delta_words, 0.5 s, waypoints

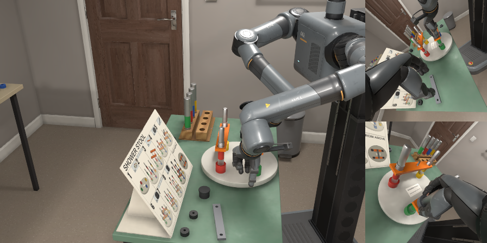R 268 748 1244, -1 100 0, -28 0 96, 34, tips 17 21 123, 26 72 124, 6 73 124, -13 40 66. L 182 684 951, 0 100 -1, 16 -1 -99, 51, tips 17 -13 124, 27 -80 125, 6 -80 124, -13 -40 67. Base. Camera 916, -1 46 89, 100 3 0

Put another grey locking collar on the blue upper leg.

R down 2 away 3 cw 36 close 21t505544481i498476493m500476491r500500495 L right 0 open 1t500500500i500500500m500500500r500500499 B500500500
